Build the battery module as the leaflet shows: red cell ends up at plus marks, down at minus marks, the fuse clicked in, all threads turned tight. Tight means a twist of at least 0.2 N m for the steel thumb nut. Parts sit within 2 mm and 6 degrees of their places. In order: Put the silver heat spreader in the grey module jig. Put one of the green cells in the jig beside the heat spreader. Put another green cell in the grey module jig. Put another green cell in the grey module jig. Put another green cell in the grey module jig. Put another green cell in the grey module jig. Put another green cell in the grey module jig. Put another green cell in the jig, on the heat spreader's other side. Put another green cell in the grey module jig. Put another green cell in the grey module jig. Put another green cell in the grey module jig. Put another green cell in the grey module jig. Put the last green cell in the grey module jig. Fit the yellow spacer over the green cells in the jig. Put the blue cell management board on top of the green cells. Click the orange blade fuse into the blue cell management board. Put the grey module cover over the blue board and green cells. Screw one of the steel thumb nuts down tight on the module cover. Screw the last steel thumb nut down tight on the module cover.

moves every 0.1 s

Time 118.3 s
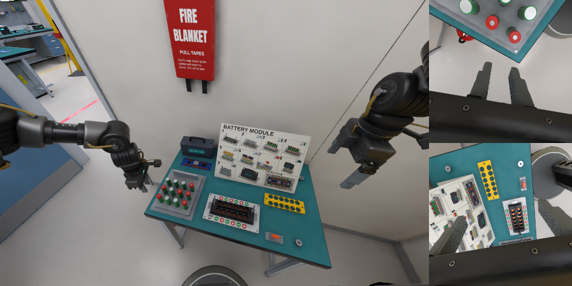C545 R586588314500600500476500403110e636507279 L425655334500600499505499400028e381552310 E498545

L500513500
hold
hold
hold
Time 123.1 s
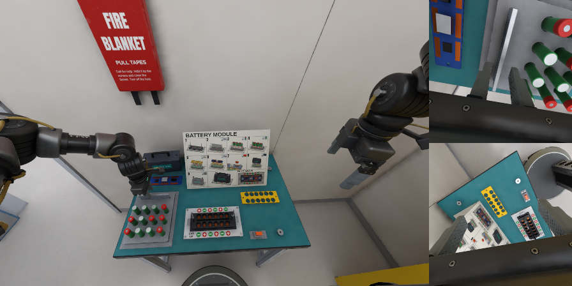C545 R586589314500600500476500403110e636508279 L425667334500600499505499400028e382559311 E498545

L500520500
L500516500
L500513500
L500508499
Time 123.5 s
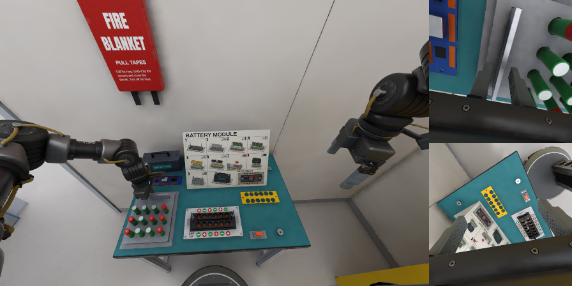C545 R586589314500600500476500403110e636508279 L425674334500600500505500400028e383565312 E498545

hold
hold
L500500500500500500472
hold
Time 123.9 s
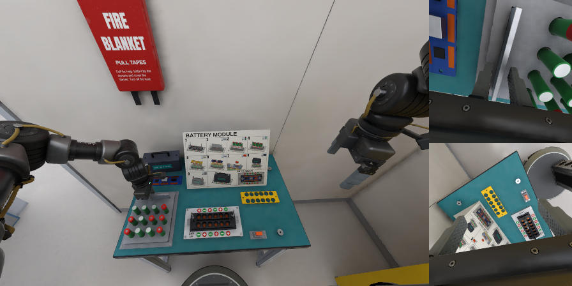C545 R586589314500600500476500403110e636508279 L425674334500600500505500400018e384565311 E498545

hold
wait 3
L500499500
L500492500
L502483499
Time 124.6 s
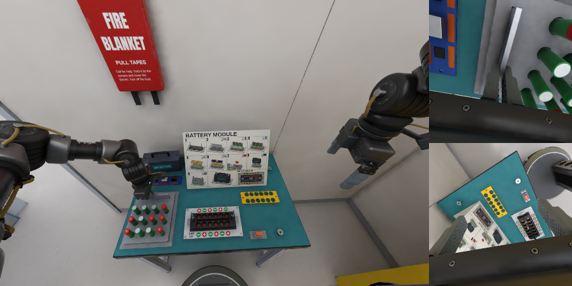C545 R586589314500600500476500403110e636508279 L425673333500600500505500400006e383565311 E498545

L511473496e500480502
L523468492e508478507
L537467487500500499500e517478512
L546470483e526484516
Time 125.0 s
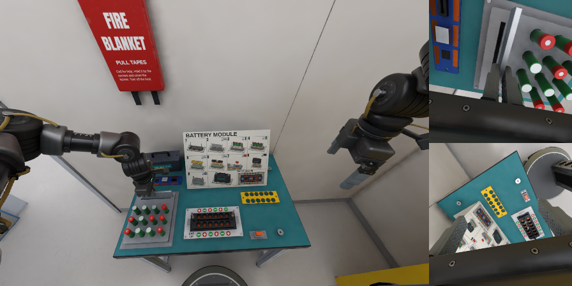C545 R586588314500600500476500403110e637508279 L433662331501600500505500400006e386557314 E498545

L551471481
L552471481500500499500
L552472481
L551472482
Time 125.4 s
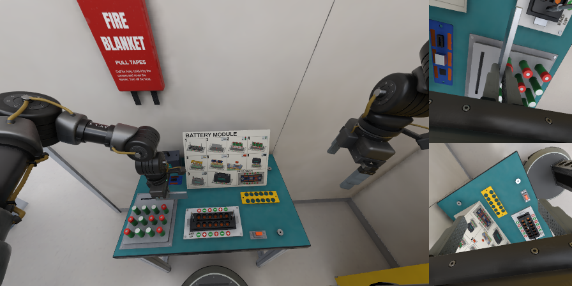C545 R586589314500600500476500403110e636508279 L453650323501600501506500400006e399551320 E498545

L551472481500501499500e545481514
L551471481e545478512
L551472481499500498500e547479508
L552472481e548480506
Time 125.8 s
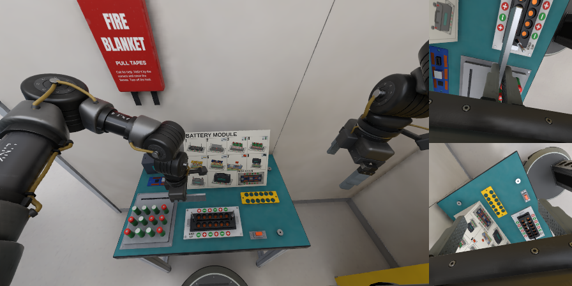C545 R586589314500600500476500403110e636508280 L474640316503600500505500400006e418544325 E498545

L552476481e551482503
L550483482500500499500
L539506486
L524530491
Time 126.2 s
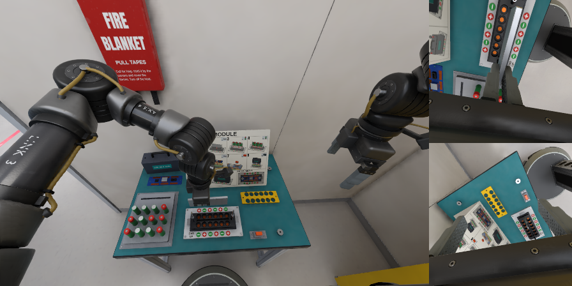C545 R586589314500600500476500403110e636508280 L493634310503600500505500400006e437540327 E498545

L509547496500500499500
L501552499
L498553500e504543500
L499551500e505540498
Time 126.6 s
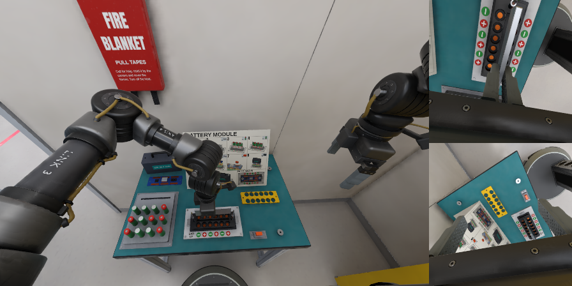C545 R586589314500600500476500403110e637508279 L496653308504600500505499400006e442557327 E498545

L500540500e502530498
L500528499
L499513500
hold
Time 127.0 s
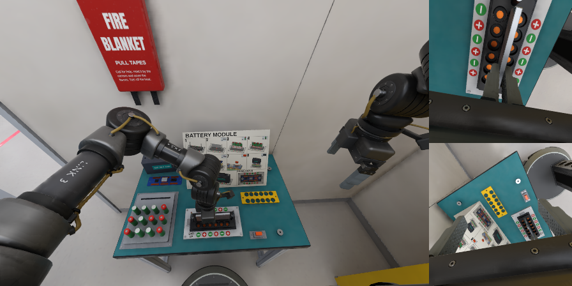C545 R586589314500600500476500403110e636508279 L495666308504600500505500400006e443566326 E498545

L499500500
hold
hold
hold
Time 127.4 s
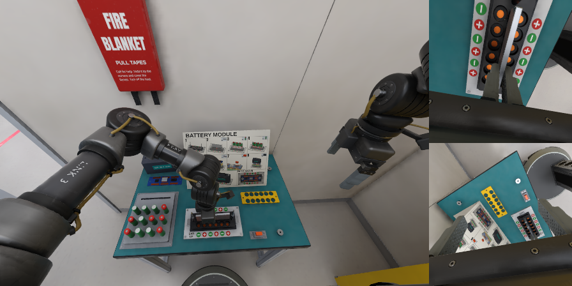C545 R586589314500600500476500403110e636508279 L495666308504600500505500400006e443566326 E498545

L499501499
L499503499
L499504499
L500505500
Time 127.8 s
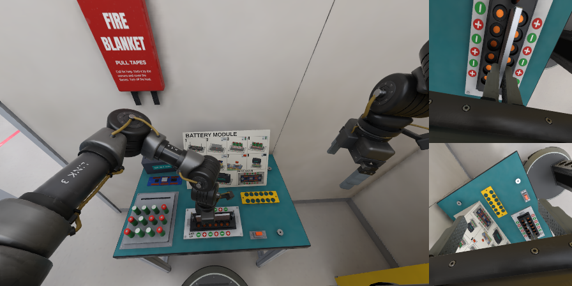C545 R586589314500600500476500403110e636508279 L495667308504600500505500400006e443567326 E498545

L500505500
L500499500
hold
hold
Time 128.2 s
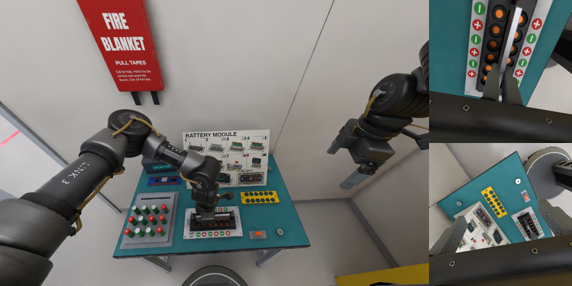C545 R586589314500600500476500403110e636508280 L495667308504600500505500400006e443568326 E498545

hold
hold
hold
hold
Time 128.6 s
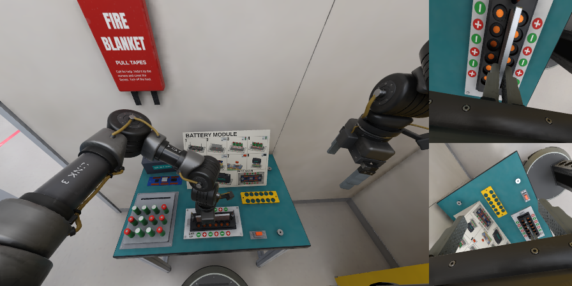C545 R586589314500600500476500403110e636508279 L495667308504600500505500400006e443568326 E498545

L500498500
hold
L499498500
L500499500
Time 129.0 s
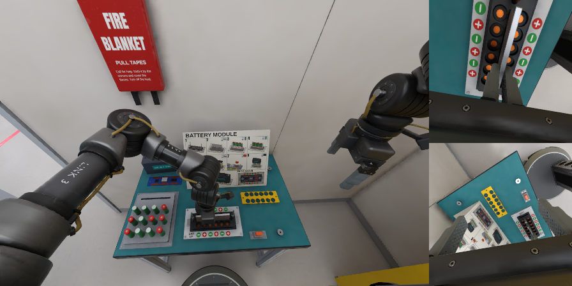C545 R586589314500600500476500403110e636508279 L495667308504600500505500400006e443567326 E498545

L500501500
L500503500
L500505500
L500505500
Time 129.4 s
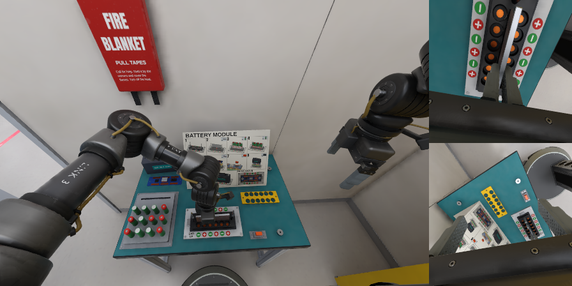C545 R586589314500600500476500403110e636508279 L495668308504600500505500400006e443568326 E498545

L500499500
hold
hold
hold
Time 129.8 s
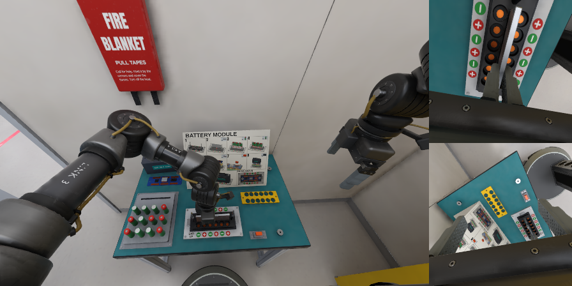C545 R586589314500600500476500403110e636508279 L495668308504600500505500400006e443568326 E498545

hold
hold
L500499499
L499497499
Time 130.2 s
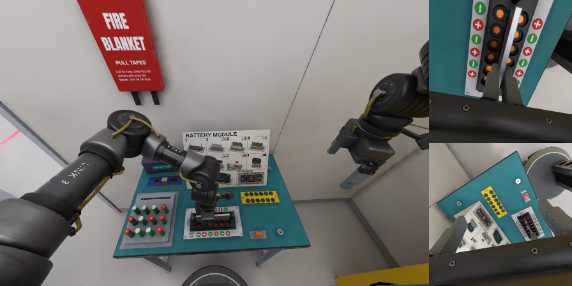C545 R586589314500600500476500403110e636508279 L495668308504600500505500400006e443568326 E498545

hold
hold
hold
L500501500
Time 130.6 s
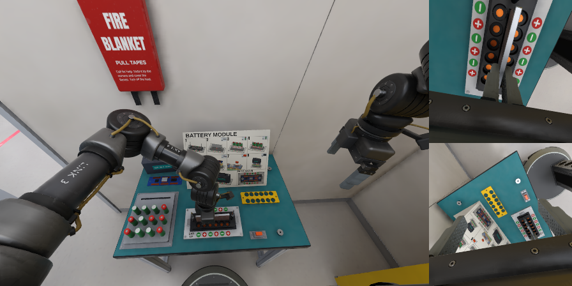C545 R586589314500600500476500403110e636508279 L495667308504600500505500400006e443568326 E498545

L500504500
L500505500
L499504499
L500499500
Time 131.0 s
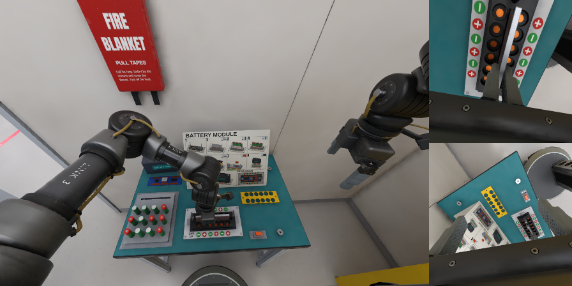C545 R586589314500600500476500403110e636508280 L495668308503600500505500400006e443568326 E498545

hold
hold
hold
hold
hold
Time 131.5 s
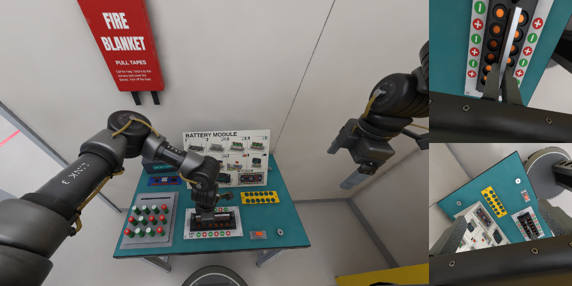C545 R586589314500600500476500403110e636508279 L495668308504600500505500400006e443568326 E498545

L500500500
L500502500
L499504500
L499506500
L499508500
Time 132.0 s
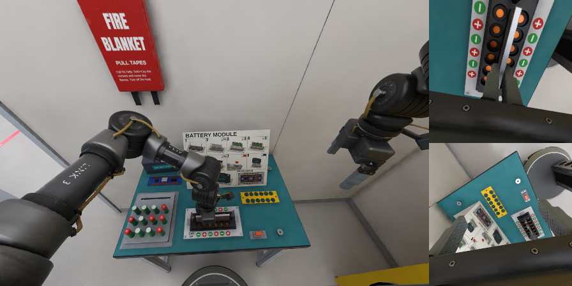C545 R586589314500600500476500403110e636508280 L495668308504600500505500400006e443569326 E498545

L499500501500500500500
L499500500
hold
hold
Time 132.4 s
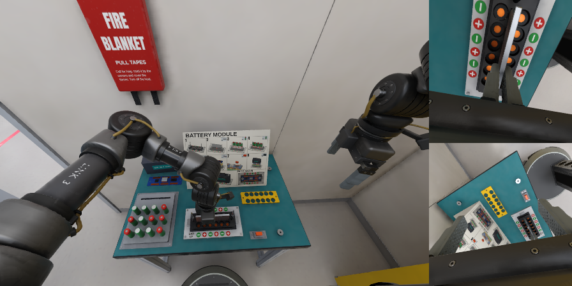C545 R586589314500600500476500403110e636508279 L495668308503600500505500400006e443569326 E498545

hold
hold
hold
L500500499499500499500
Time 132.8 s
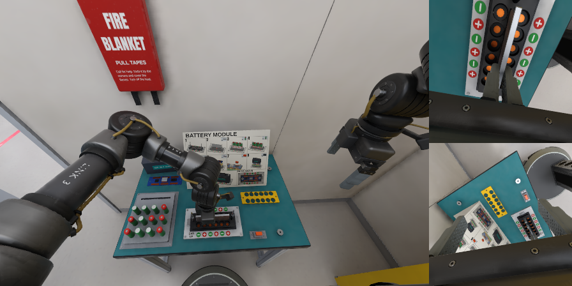C545 R586589314500600500476500403110e636508279 L495668308504600501505500400006e443569326 E498545

L500501499
L500502499
L500503499
hold
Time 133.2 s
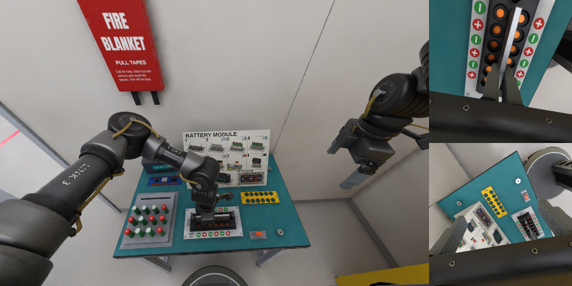C545 R586589314500600500476500403110e636508279 L495669308504600500505500400006e442569326 E498545

hold
L500501499
L500502499
L500503499
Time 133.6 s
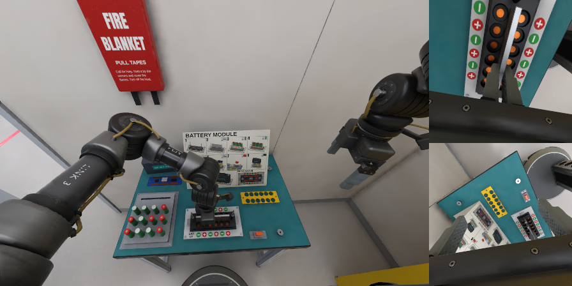C545 R586589314500600500476500403110e636508279 L495670308504600500505500400006e442570326 E498545

L500502499
L500502499
L500502499
L500503499
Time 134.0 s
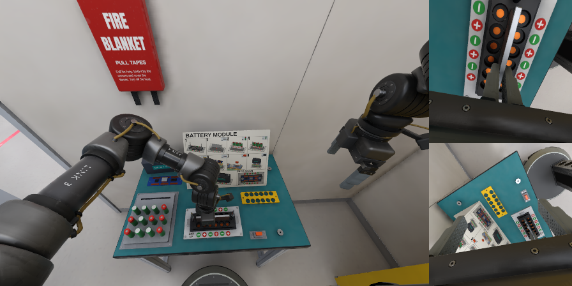C545 R586589314500600500476500403110e636508279 L495671308504600500505500400006e443571326 E498545

L500503499
hold
L499503499
hold
L500502499
hold
L499502498
L498502499
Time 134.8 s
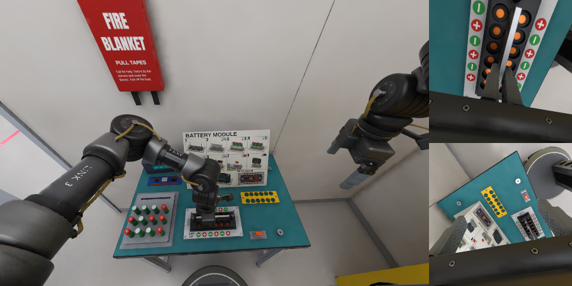C545 R586589314500600500476500403110e636508279 L495671308504600500505500400006e443571326 E498545

L499502500
L500502500
hold
hold
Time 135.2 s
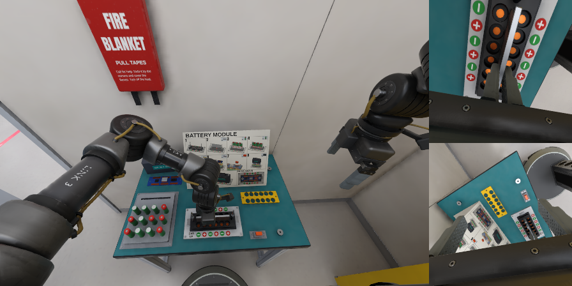C545 R586589314500600500476500403110e636508280 L496671308504600500505500400006e443571326 E498545

L501503499
hold
L501502498
hold
L500502497
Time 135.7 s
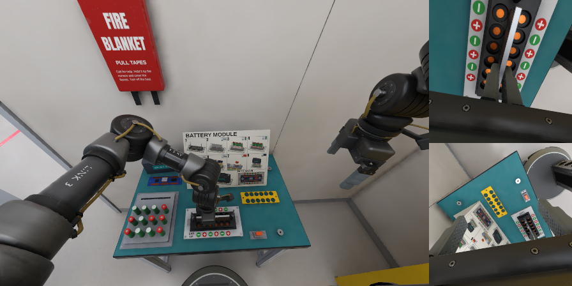C545 R586589314500600500476500403110e636508279 L496671308504600500505500400006e443571326 E498545

hold
L499502497
hold
L498502498
hold
L497503499
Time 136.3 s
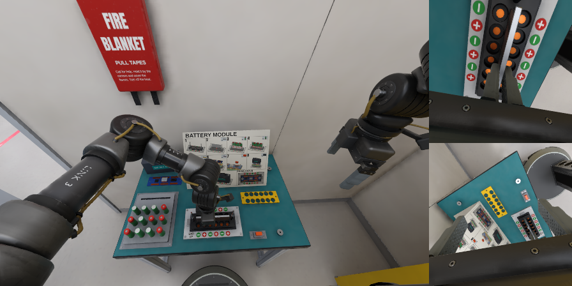C545 R586589314500600500476500403110e636508279 L495671308504600501505500400006e443571326 E498545

hold
L497502500
L498502501
hold
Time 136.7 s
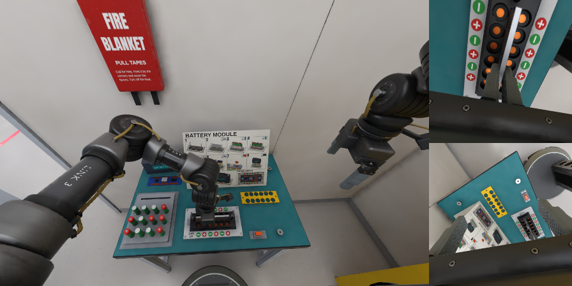C545 R586589314500600500476500403110e636508280 L495671308504600500505499400006e442571326 E498545

L499503502
L500503502
L501502502
L502502501
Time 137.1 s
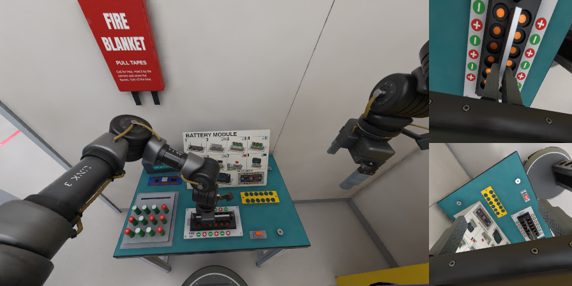C545 R586589314500600500476500403110e636508280 L495671309504600499505499400006e443571326 E498545

hold
L503502501
L503502500
L504502499
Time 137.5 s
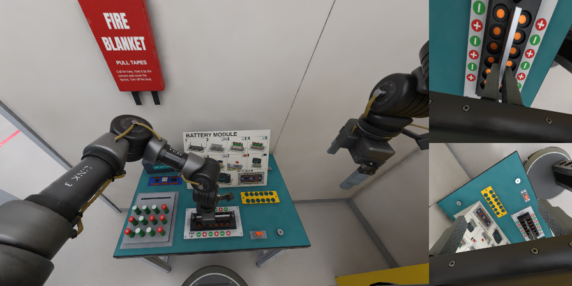C545 R586589314500600500476500403110e637508280 L496671309504600500505499400006e443571326 E498545

L504502498
L505502498
L505502497
L505502496
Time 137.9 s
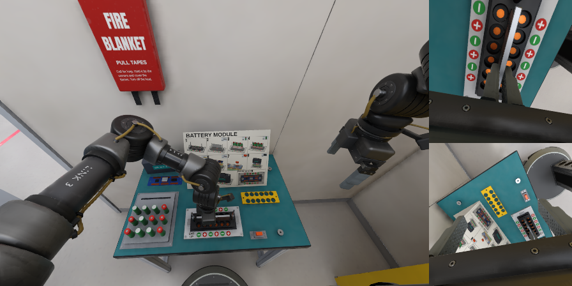C545 R586589314500600500476500403110e637508279 L496671308504600501505500400006e444571326 E498545

L504502496
L502501497499499499500
L501502497499498499500
L500502498
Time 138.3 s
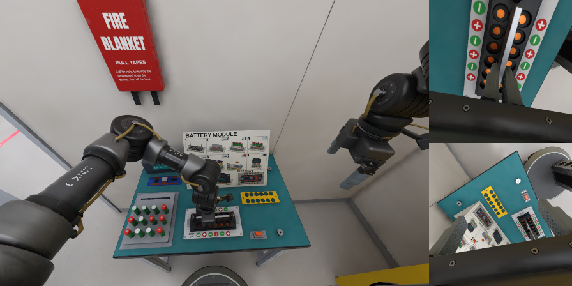C545 R586589314500600500476500403110e636508279 L495671308504600501506501400006e443572325 E498545

L499502499499498499500
L498502500499499500500
L498502501499500500500
L498502501499502500500
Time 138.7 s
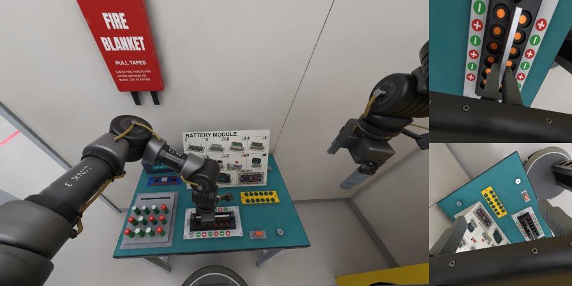C545 R586589314500600500476500403110e636508280 L495671308504600500506500400006e442572326 E498545

L498503501
L498503500500502500500
hold
L497502500
L496503500
L496503500
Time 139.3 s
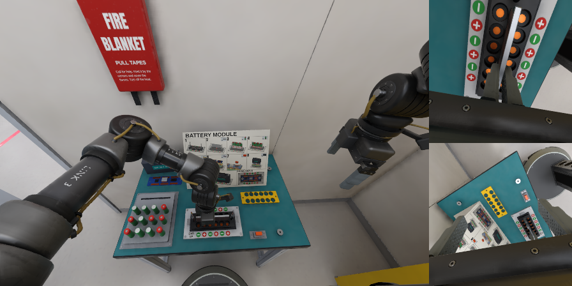C545 R586589314499600500476500403110e636508279 L495671308504600500504500400006e442572326 E498545

L495502501
L494503501
hold
L493503503
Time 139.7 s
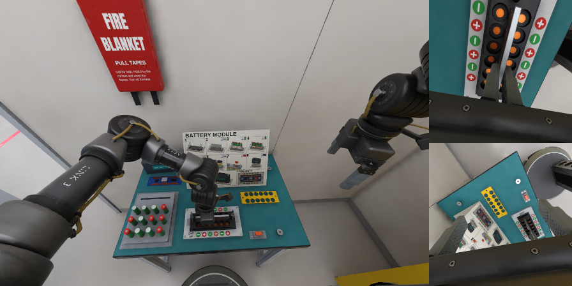C545 R586589314499600500476500403110e636508280 L495671309505600500504499400006e441572326 E498545

hold
L493503504
L495503503501500501500
L497502503500498501500
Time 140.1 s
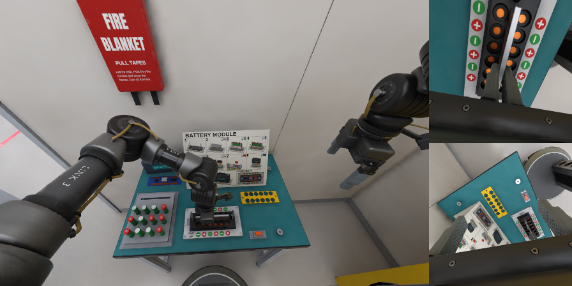C545 R586589314499600500476500403110e636508280 L495671309505600499505499400006e440572326 E498545

L499501502500496501500
L500499501501495500500
L501500501
L501501500501498500500
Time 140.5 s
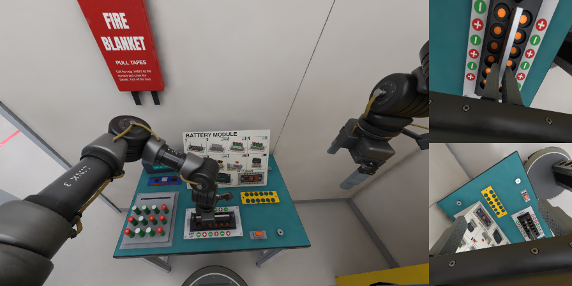C545 R586589314500600500476500403110e636508279 L495671308505600499507499400006e442572326 E498545

L502502501500501500500
L501503500500504500500
L501503501500506500500
L500503500501506500500
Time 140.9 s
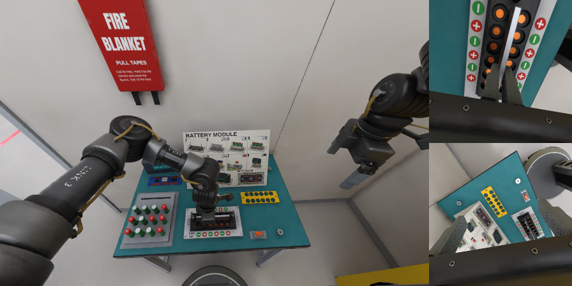C545 R586589314500600500476500403110e636508280 L496671309504600499503499400006e442572326 E498545

L500502501500503500500
L500502500500499500500
L500502500500494500500
L500502500500490500500
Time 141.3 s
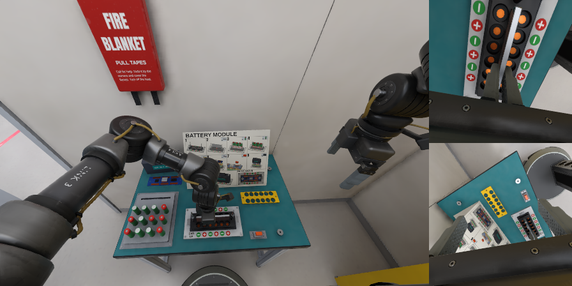C545 R586589314500600500476500403110e636508280 L495671308504600500506499400006e442572326 E498545

L500503500500491500500
L500502501
hold
L501502502
L502502503
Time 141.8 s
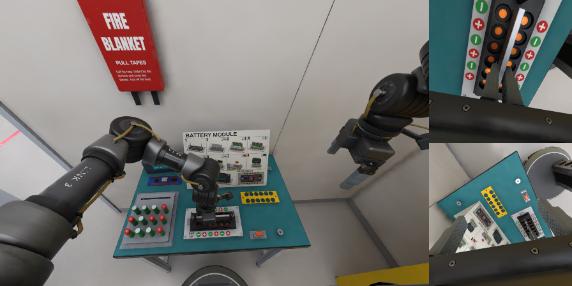C545 R586589314500600500476500403110e636508280 L495671309504600500510499401007e442573326 E498545

hold
L503502503
L504502503
L506502504
hold
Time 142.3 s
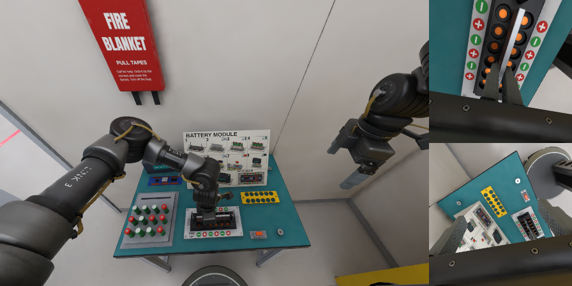C545 R586589314500600500476500403110e637508280 L496671309504600499510499401007e443573326 E498545

L506502503500497499500
L504502501500499499500
L503502500499501499500
L502502500
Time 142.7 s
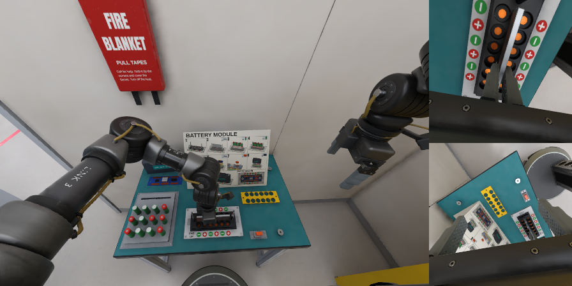C545 R586589314500600500476500403110e637508280 L496671309504600498508498400007e442573326 E498545

L501501500499501499500
L500500499500504499500
L499499499500506499500
L499499499500506499500
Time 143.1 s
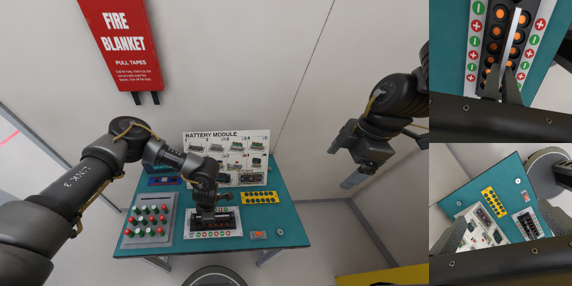C545 R586589314500600500476500403110e636508279 L495671308504600498504498400006e441572326 E498545

L498500499500503500500
L498502499500499500500
L499503499499495500500
L499504499499494500500
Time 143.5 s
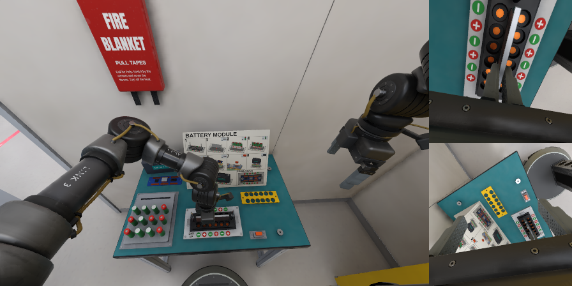C545 R586589314500600500476500403110e636508280 L495671309505600498505498400006e441573326 E498545

L499503499
L500503499
L500502498
L500502497
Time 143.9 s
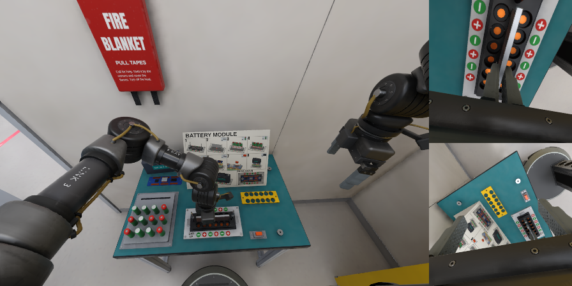C545 R586589314500600500476500403110e636508279 L495671308505600498507498400006e441573325 E498545

L500502496
hold
L500502495
L500502494
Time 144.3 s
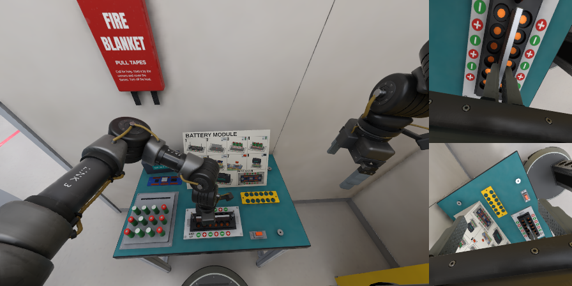C545 R586589314500600500476500403110e636508279 L495671308505600499507499400007e441573325 E498545

L499502493
L498503493
L498503493497499500500
L498502495497502500500
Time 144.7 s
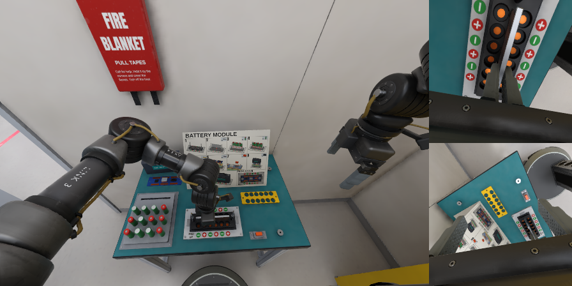C545 R586589314500600500476500403110e636508279 L495671308505600500507500400007e441573325 E498545

L498502497497504500500
L499503499498506500500
L499503500498506500500
L500502501499503500500
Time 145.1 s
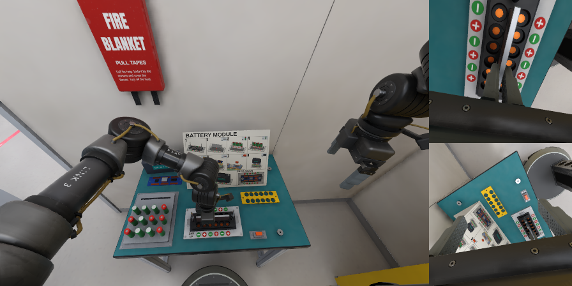C545 R586589314500600500476500403110e636508280 L495671309504600499503498400007e441573326 E498545

L500502501499498500500
L500503501499494500500
L500502501499494500500
hold
